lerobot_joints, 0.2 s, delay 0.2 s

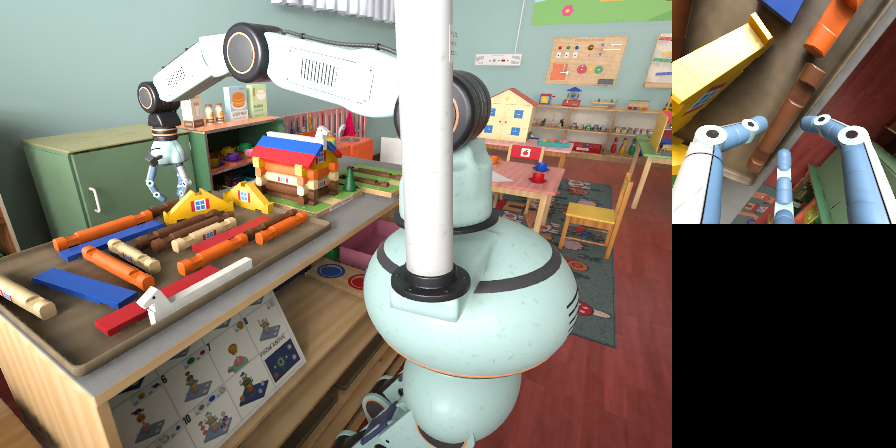R joints 0 64 41 1 68 0, 677 5 862, 0 1 -100, 100 1 0, 44, tips 0 -30 147, 25 15 147, -26 15 147. Torso joints 281. Base. Camera -206 589 1197, 49 -78 -40, -84 -54 1
{"j1.pos": -0.2, "j2.pos": 64.1, "j3.pos": 40.5, "j4.pos": 0.6, "j5.pos": 68.0, "j6.pos": -0.5, "grip.pos": 31, "thumb_x.pos": 0.0, "thumb_y.pos": -29.9, "thumb_z.pos": 146.6, "index_x.pos": 25.5, "index_y.pos": 15.0, "index_z.pos": 146.7, "middle_x.pos": -26.0, "middle_y.pos": 15.0, "middle_z.pos": 146.7, "t1.pos": 281.1, "forward.pos": 0.0, "left.pos": 0.0, "turn_left.pos": 0.0}

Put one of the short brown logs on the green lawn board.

{"j1.pos": -0.2, "j2.pos": 65.0, "j3.pos": 40.5, "j4.pos": 0.6, "j5.pos": 67.2, "j6.pos": -0.5, "grip.pos": 31, "thumb_x.pos": 0.0, "thumb_y.pos": -29.9, "thumb_z.pos": 146.6, "index_x.pos": 25.4, "index_y.pos": 14.8, "index_z.pos": 146.7, "middle_x.pos": -26.0, "middle_y.pos": 14.9, "middle_z.pos": 146.8, "t1.pos": 281.1, "forward.pos": 0.1, "left.pos": 0.1, "turn_left.pos": 0.0}
